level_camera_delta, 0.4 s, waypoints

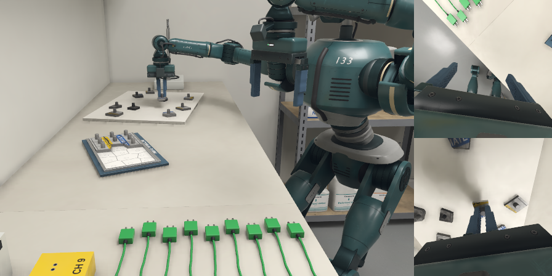R -188 319 1548, 0 100 0, 100 0 2, 11. L 148 165 789, 0 100 0, -62 0 78, 110. Base. Camera 391, 0 31 95, 100 0 0

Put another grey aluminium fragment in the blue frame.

R481491377500446500489 L500500500 B500500500
